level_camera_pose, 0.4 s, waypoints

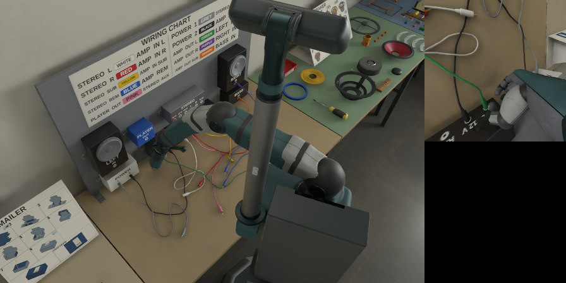R -236 1251 952, -4 69 73, -51 61 -61, 11, tips 18 29 106, 18 65 108, 6 44 74. Base. Camera 1326, 0 77 64, 100 0 0
R441813488496569573449561439011t500500500i500500500m500500500 B500500500

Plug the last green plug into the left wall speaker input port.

R456781472494569573451561438010m500500499
